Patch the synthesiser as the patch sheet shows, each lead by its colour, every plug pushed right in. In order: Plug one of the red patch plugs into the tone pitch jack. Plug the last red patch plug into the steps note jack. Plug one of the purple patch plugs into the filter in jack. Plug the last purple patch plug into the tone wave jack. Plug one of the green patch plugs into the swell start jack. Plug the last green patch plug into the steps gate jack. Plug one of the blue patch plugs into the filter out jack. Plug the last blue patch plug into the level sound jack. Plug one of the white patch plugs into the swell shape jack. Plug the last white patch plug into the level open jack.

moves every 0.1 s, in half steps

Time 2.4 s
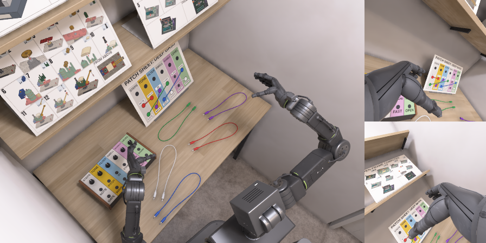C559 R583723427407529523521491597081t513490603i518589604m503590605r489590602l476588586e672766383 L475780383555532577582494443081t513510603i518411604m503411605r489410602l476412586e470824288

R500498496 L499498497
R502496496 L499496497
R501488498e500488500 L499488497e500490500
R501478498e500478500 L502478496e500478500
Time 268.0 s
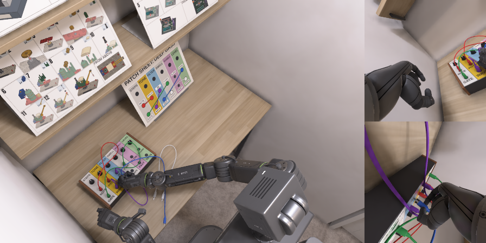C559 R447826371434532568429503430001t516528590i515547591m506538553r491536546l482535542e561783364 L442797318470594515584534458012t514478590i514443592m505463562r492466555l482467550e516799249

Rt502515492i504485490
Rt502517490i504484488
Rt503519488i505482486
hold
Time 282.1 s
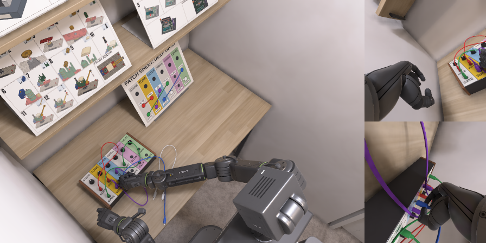C559 R448828371435537566429500430000t515529589i516546590m505536559r492534553l483533548e562784364 L442797318470594515584534458012t514478590i514443592m505463562r492466555l482467550e516799249

Rt502518490m500500497r500500498l500500498
Rr500500498l500500498
hold
Ri504482488m500500497r500500498l500500498
R503500499
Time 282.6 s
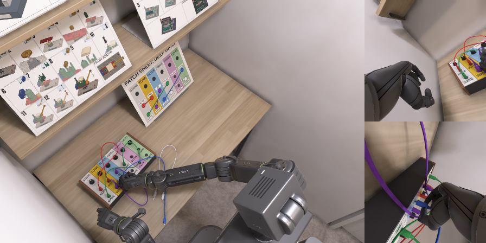C559 R448828371435537566429500430000t514529589i516547591m506536555r492534550l482533545e563784364 L442797318470594515584534458012t514478590i514443592m505463562r492466555l482467550e516799249

R504502500
R504504502
R506506502i504482487m500501499r500501499l500501499
R505508504
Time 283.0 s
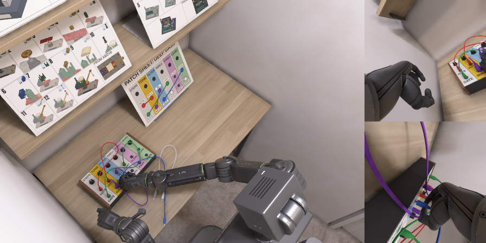C559 R448828371434537566429500429000t514529589i516547591m506536553r492534549l482533544e563784364 L442797318470594515584534458012t514478590i514443592m505463562r492466555l482467550e516799249

R507512505
R506516507
R506520507m500501500r500501499l500501499
R506522507
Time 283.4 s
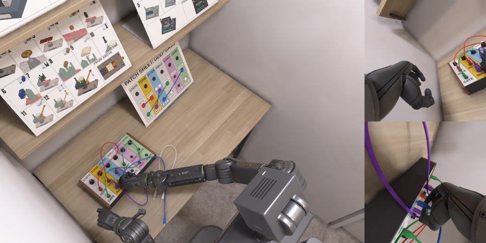C559 R448829371434537566429499429000t513530589i516547591m506537553r492535548l482534543e562785362 L442797318470594515584534458012t514478590i514443592m505463562r492466555l482467550e516799249

R507524505
R507520505
R507522503
hold
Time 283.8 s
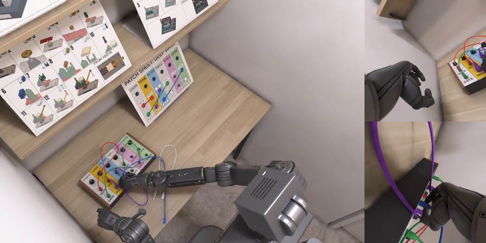C559 R448831371434537566429499429000t511530588i515547592m506538553r492535547l482535542e562786359 L442797318470594515584534458012t514478590i514443592m505463562r492466555l482467550e516799249

R508518501
Rt506516492i505480485r499501500
hold
hold
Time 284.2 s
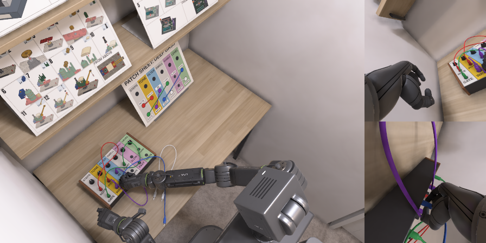C559 R448832372434537566429499430000t512533588i515546593m505539552r491536547l482535542e561786358 L442797318470594515584534458012t514478590i514443592m505463562r492466555l482467550e516799249

Rt506517491i505480483
R511510496t506516492i505482485l500500501
R509508495t504507497i502491491m500498503r500499502l501499502
R509504495t503496502i500505497m500498505r500499503l501499504
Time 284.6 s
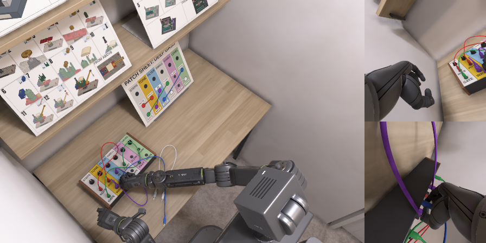C559 R448832372435537566429499430000t512532589i516545593m505539552r491535548l482534544e561786359 L442797318470594515584534458012t514478590i514443592m505463562r492466555l482467550e516799249

R508500492t503489502i499512498m500498510r500499505l500499504
R506496492t503489502i499512498m500499510r500499504l500499503
R502488494t502490501i498509498m500500508
R502488496t501493501i499503500m500500506r500500502l500500501
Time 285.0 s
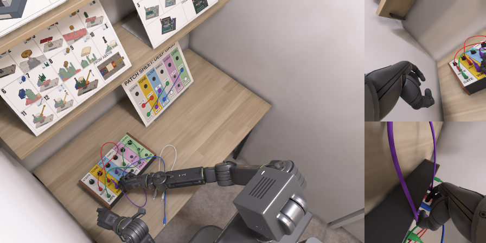C559 R448832371435537566429500430012t514522590i515557591m506537561r491534552l482533547e562786360 L442797318470594515584534458012t514478590i514443592m505463562r492466555l482467550e516799249

R503490497m499500505l500500501
R504492495t501497500i500498501r500500502
R508494492t500501500m499500500l501500501
R512492488t500503499m500500499l501500501
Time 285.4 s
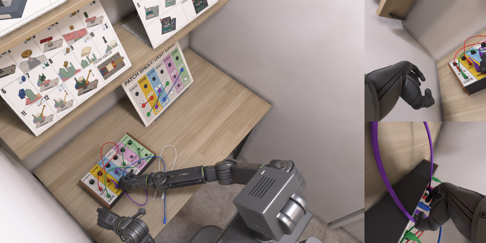C559 R449831370435537566429500430016t515518591i514557592m505536565r491534554l482533548e563786361 L442797318470594515584534458012t514478590i514443592m505463562r492466555l482467550e516799249

R519488482m501500497r500500501l501500501
R525476476m501500498l500500501
R532456470l500500501
R536434467
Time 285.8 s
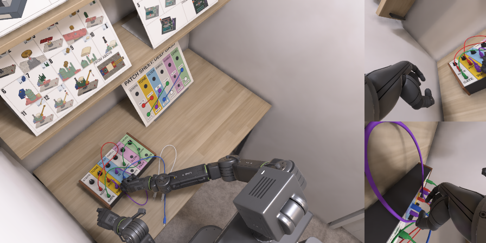C559 R453826366435537566429500430013t515521590i514557592m506536563r491534555l482533550e567786366 L442797318470594515584534458012t514478590i514443592m505463562r492466555l482467550e516799249

R537412464
R537406464
R532418470
R525440478e507478534
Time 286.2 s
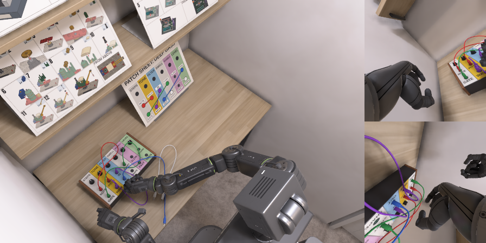C559 R458813361435537566429500430012t515521590i514557592m506536563r491534555l482533550e571782375 L442797318470594515584534458012t514478590i514443592m505463562r492466555l482467550e516799249

R514464488
R507482494
hold
hold
hold
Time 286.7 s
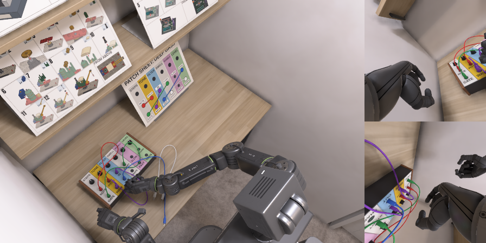C559 R459809360435537566429500430012t515521590i514557592m506536563r491534555l482533550e571780378 L442797318470594515584534458012t514478590i514443592m505463562r492466555l482467550e516799249

R509498495495504496500
R517500492489508491500
R529502482477516482500
R543504475466522472500
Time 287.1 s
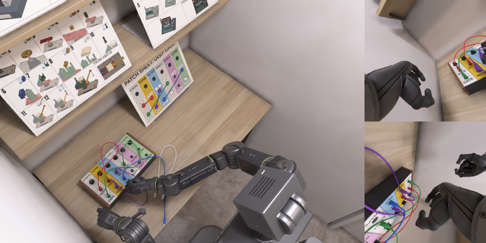C559 R461809359438541566427500431012t515521590i514557592m506536563r491534555l482533550e571780378 L442797318470594515584534458012t514478590i514443592m505463562r492466555l482467550e516799249

R555504469456528466500
R565504465449532463500
R568506464445534461500
R570506463441536464500
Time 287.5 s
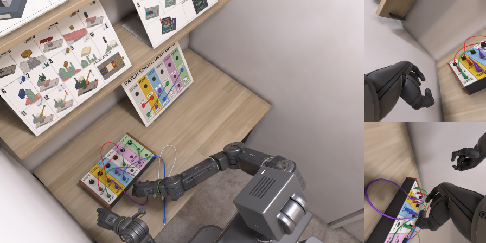C559 R471811353461571559416499446012t515521590i514557592m506536563r491534555l482533550e572780377 L442797318470594515584534458012t514478590i514443592m505463562r492466555l482467550e516799249

R570506463441536466500
R572506463437536469500e522518490
R572508463436536472500e531518489
R571510465434538476500
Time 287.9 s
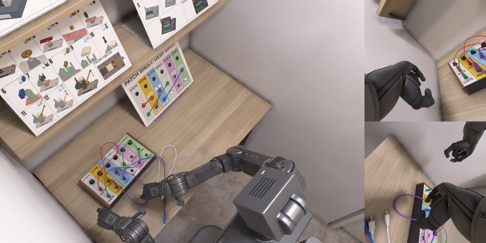C559 R482813348483590539407499462012t515521590i514557592m506536563r491534555l482533550e576783376 L442797318470594515584534458012t514478590i514443592m505463562r492466555l482467550e516799249

R571520465434538481500
R571530465433538484500
R571546465434536487500
R568558468434534491500
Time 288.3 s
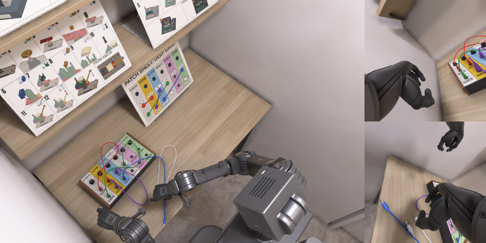C559 R495818340499600500401499486012t515521590i514557592m506536563r491534555l482533550e587788372 L442797318470594515584534458012t514478590i514443592m505463562r492466555l482467550e516799249

R554570471441530494500
R538578477450524496500
R517580486461516499500
R501576494474508500500
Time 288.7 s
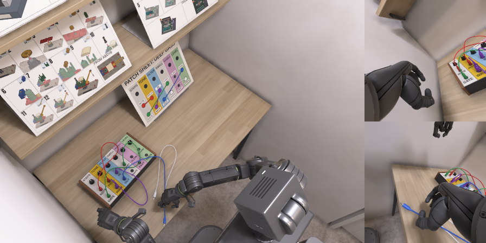C559 R503830335500595470400500500012t515521590i514557592m506536563r491534555l482533550e598791368 L442797318470594515584534458012t514478590i514443592m505463562r492466555l482467550e516799249

R493560497482504501500
R492544499
hold
R498512499
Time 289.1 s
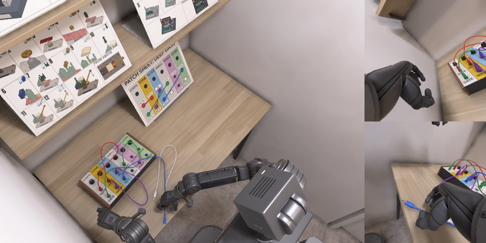C559 R501838334499593462400500502012t515521590i514557592m506536563r491534555l482533550e598792366 L442797318470594515584534458012t514478590i514443592m505463562r492466555l482467550e516799249

hold
hold
hold
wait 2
R499504491500502500500
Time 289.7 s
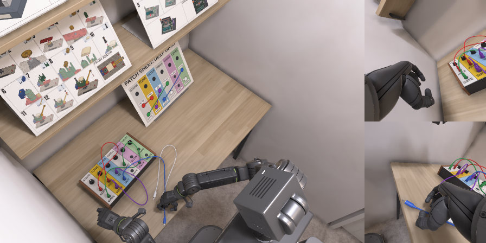C559 R501839334499593462400500502012t515521590i514557592m506536563r491534555l482533550e598792366 L442797318470594515584534458012t514478590i514443592m505463562r492466555l482467550e516799249

R495512481498502499500
R489526465497504501500
R486536457497506501500
R486542461
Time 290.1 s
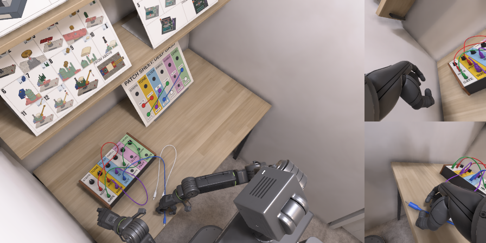C559 R500842331499592462400500503012t515521590i514557592m506536563r491534555l482533550e596794362 L442797318470594515584534458012t514478590i514443592m505463562r492466555l482467550e516799249

R491540470500504500500
R496532483
R499522493
R502512496
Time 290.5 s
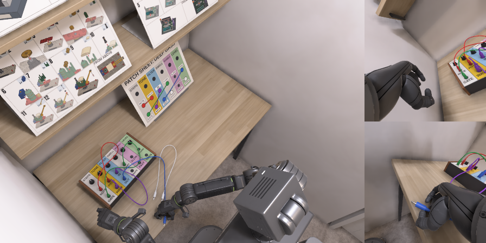C559 R498848327498592461400500506012t515521590i514557592m506536563r491534555l482533550e594796358 L442797318470594515584534458012t514478590i514443592m505463562r492466555l482467550e516799249

hold
R503502499
hold
hold
Rt500505501i501495500
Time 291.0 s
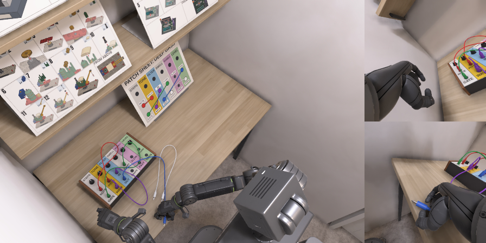C559 R498849326498592461400500506012t515521590i514557592m506536563r491534555l482533550e594796358 L442797318470594515584534458012t514478590i514443592m505463562r492466555l482467550e516799249

hold
Rt500504500i501495500
Rt500502500i501495500
Rt499502500i500495500
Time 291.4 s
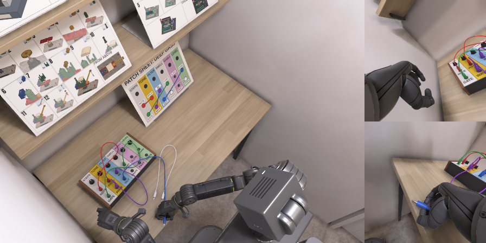C559 R498849326498592461400500506005t515526591i515551592m506536563r491534555l482533550e594796358 L442797318470594515584534458012t514478590i514443592m505463562r492466555l482467550e516799249

Ri500495500
Rt500503500
Rt500505497i501493496m500500499r500500499
Rt502513492i503487490m500500497r500500498l500500498
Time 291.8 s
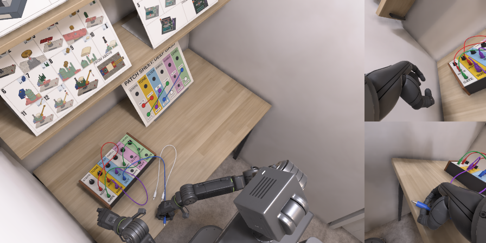C559 R498849326498592461400500506002t515527590i515547592m506536562r491534555l482533550e594796358 L442797318470594515584534458012t514478590i514443592m505463562r492466555l482467550e516799249

Rt502519488i504482486l501500498
Rt502514492i503487491m500500497r500500498
R503498499t501508496i502492496m500500497r500500498l501501498
Rt501506497i501493497r500500498
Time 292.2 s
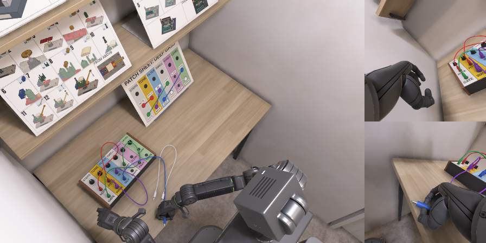C559 R498849326498592461400500506001t515528590i518547591m506536558r491534552l482534547e594796358 L442797318470594515584534458012t514478590i514443592m505463562r492466555l482467550e516799249

Rm500500497r500500498l500500498
Rr500500498l500500498
Rt501510496i501491496m500500497r500500498
hold
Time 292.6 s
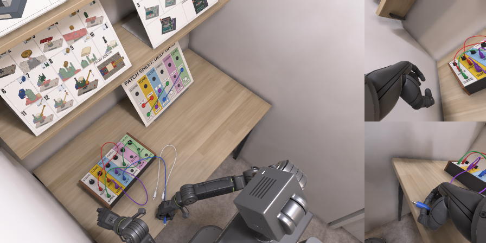C559 R498849326498592461400500506001t515528590i516546591m506536555r491534550l482534545e594796358 L442797318470594515584534458012t514478590i514443592m505463562r492466555l482467550e516799249

Rm500500498r500501498l500501498
hold
R503496499
R503492499m500501499r500501498l500501499
R503480499
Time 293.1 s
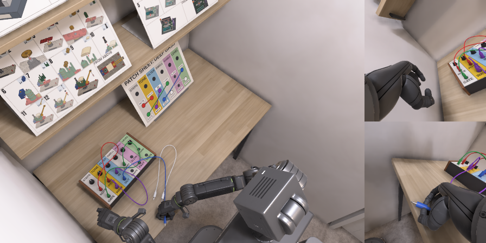C559 R498849326498592461400500506001t514528590i516547592m506537554r492535548l482535543e595796358 L442797318470594515584534458012t514478590i514443592m505463562r492466555l482467550e516799249

R502466501
R500444500
R500428500
R497414507506498501500
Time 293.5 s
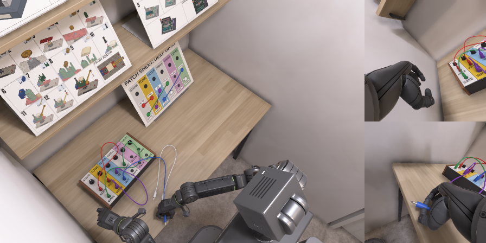C559 R498841326498592461400500506002t514528590i516547592m506537553r492536547l482535543e595795359 L442797318470594515584534458012t514478590i514443592m505463562r492466555l482467550e516799249

R493408521513494499500t502512494i502489493
R485404539524488499500t503514493i503487492
R478406556535482500500t503516491i503485490
R470408570546476500500t503517490i503484489
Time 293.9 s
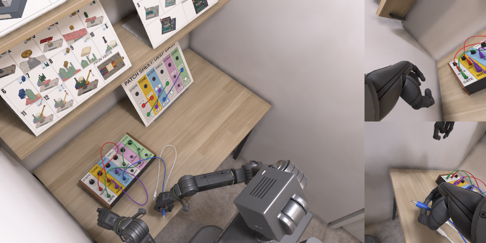C559 R496826332499596472400499500001t515528590i516546591m506537553r492536547l482535543e591793365 L442797318470594515584534458012t514478590i514443592m505463562r492466555l482467550e516799249

R468414580553474503500t503519489i504483488
R464424589559472506500t503520488i504482487
R461438596564472508500t502516491i503486490
R460454603567470511500t501511495i502490494m500501499r500501499l500500499
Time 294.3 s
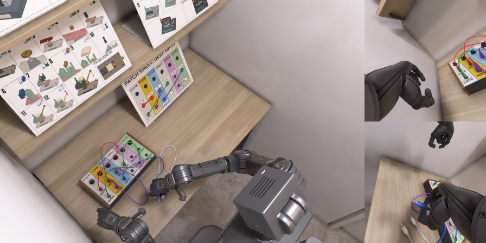C559 R490814347499600504401499485001t515528590i516546591m506537553r492536547l482535543e582785375 L442797318470594515584534458012t514478590i514443592m505463562r492466555l482467550e516799249

R458468608570470515500t501509496i501491495
R456476612572470520500t501510495
R456480614573470523500t502513493i501488492l500500501
R456484614571470526500t504515491i497488491
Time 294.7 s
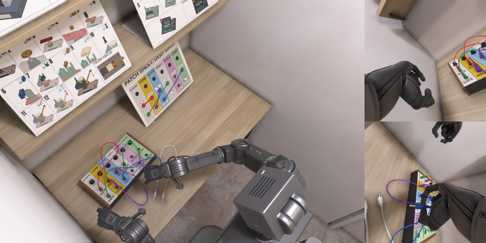C559 R482809367485590541405499468001t513528591i521545591m506538552r492537546l481535542e579778383 L442797318470594515584534458012t514478590i514443592m505463562r492466555l482467550e516799249

R457486614570470530500t505517490i498486490
R457486614568470534500t505519489i502484488e519474532
R460488613567468535500t503520488i504483487
R459492611563470536500t503520488
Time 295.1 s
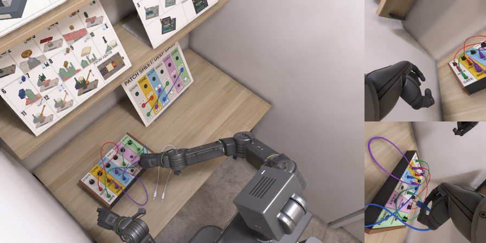C559 R473806387463564567412499452001t516528590i516546591m506538552r492537546l481536543e582774388 L442797318470594515584534458012t514478590i514443592m505463562r492466555l482467550e516799249

R462500603557472535500
R464516589546478530500
R469534572532484522500
R473552552518490514500
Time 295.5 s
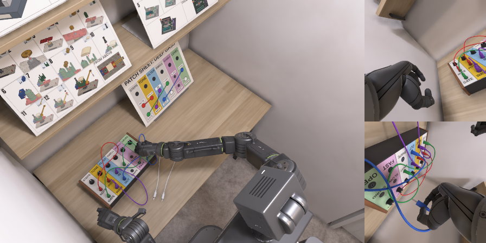C559 R466806403444536575420500441001t516528590i516546591m506538552r492537546l481536543e582776387 L442797318470594515584534458012t514478590i514443592m505463562r492466555l482467550e516799249

R478562536
R483558523503498503500
R489548515
R495532507500500500500
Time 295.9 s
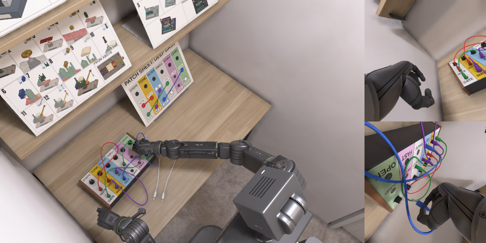C559 R462815409442531575421500439001t516528590i516546591m506538552r492537546l481536543e577780380 L442797318470594515584534458012t514478590i514443592m505463562r492466555l482467550e516799249

Rt502518489i504484488
R502506501t501513493i503488492l501500499
Rt500509496i502491495
hold
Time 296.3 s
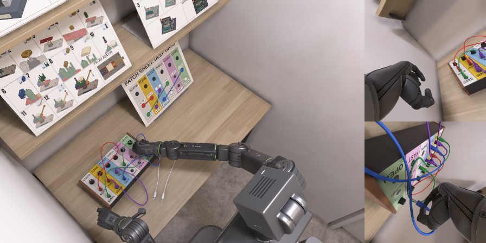C559 R462817409442531575421500439001t516528590i516546592m506538552r492537546l482536542e576781379 L442797318470594515584534458012t514478590i514443592m505463562r492466555l482467550e516799249

Ri502491495
Rl500500501
hold
hold
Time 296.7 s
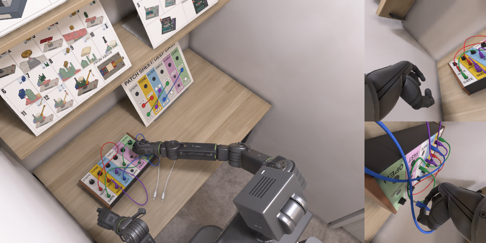C559 R462817409442531575421500439002t516528591i516546592m506538552r492537546l482536543e576781379 L442797318470594515584534458012t514478590i514443592m505463562r492466555l482467550e516799249

R501506498
R499514497499500497500
R499526497
R499532497
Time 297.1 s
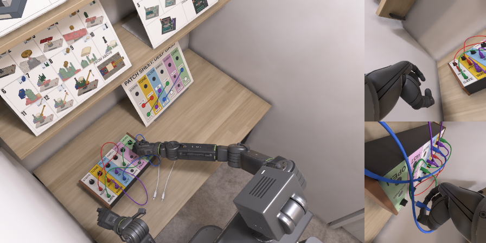C559 R462819409442532575421500439002t515528591i517546592m506538552r492537546l481536543e575782378 L442797318470594515584534458012t514478590i514443592m505463562r492466555l482467550e516799249

R501530498501500498500
R501522498
hold
R501504498
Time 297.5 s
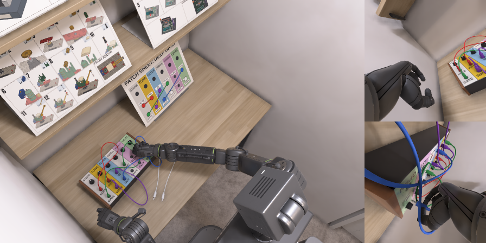C559 R462824409442532575421501438002t515528591i517546592m506538552r492537546l481536543e573783375 L442797318470594515584534458012t514478590i514443592m505463562r492466555l482467550e516799249

hold
hold
hold
R503502499497500501500
R503506499
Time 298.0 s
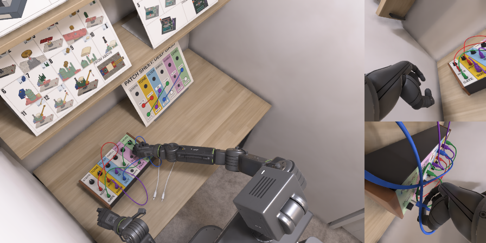C559 R461824409442532575421501439002t515528591i517546592m506538552r492537546l481536543e573783374 L442797318470594515584534458012t514478590i514443592m505463562r492466555l482467550e516799249

R503508499
R503510499
R503510499t500510495i501490494
R503510499
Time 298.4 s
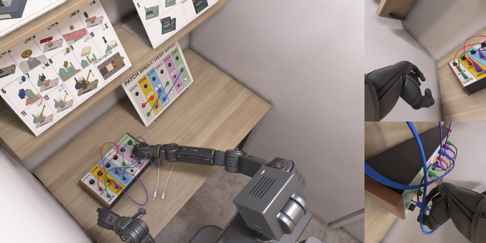C559 R462826409442533574421500439002t515528590i517546592m506538552r492537546l481536543e572784373 L442797318470594515584534458012t514478590i514443592m505463562r492466555l482467550e516799249

hold
hold
R503500499t501511494i501489493
Rt502513493i502487492m500499501r500500501
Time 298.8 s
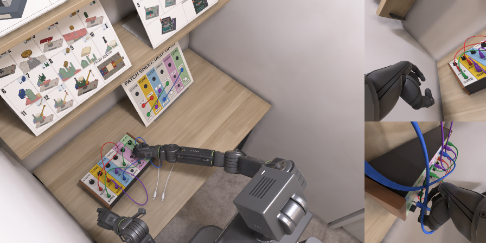C559 R462827409442533574421500439002t514528590i517546592m506538552r492537546l481536543e572784372 L442797318470594515584534458012t514478590i514443592m505463562r492466555l482467550e516799249

Rt502515492i502485490
Rt503517491i503483489
Rt502513493i503487492r500500499l500500499
Rt502511495i502489494m500501499
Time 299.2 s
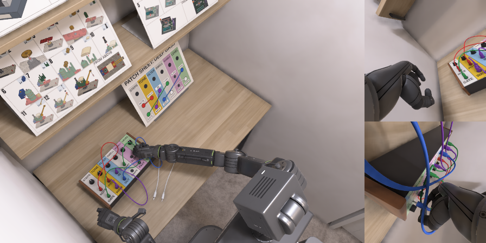C559 R462827409442533574421500439001t514528590i516546592m506537553r492537547l481536543e572784372 L442797318470594515584534458012t514478590i514443592m505463562r492466555l482467550e516799249

hold
R502500501
R504502502i502488493
R504504502t502514493i502486491m500500501r500500501l501500501
